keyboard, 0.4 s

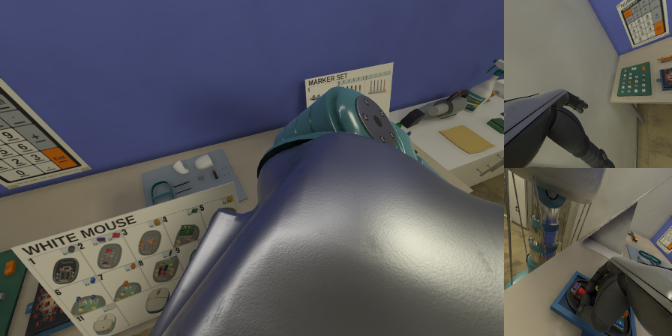R 157 617 281, 11 95 -30, -93 -1 -36, 1, tips 18 34 106, 19 55 108, 7 45 63. L -502 216 -374, 0 100 0, 93 0 -36, 96, tips 15 12 123, 21 -106 124, 4 -106 125. Base. Head -69 51. Camera 1455, 0 78 63, 100 0 0

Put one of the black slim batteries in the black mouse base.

R> z5 thumb 0 -5 1 index -1 7 1 middle 0 -1 2
